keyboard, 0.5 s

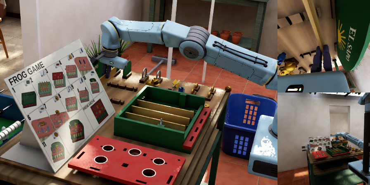R -103 638 1543, -14 99 5, -92 -15 36, 5. Camera 730, 2 42 91, 100 -5 0

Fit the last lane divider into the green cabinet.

> d60 r42 s40 i2 q20 l3 x2
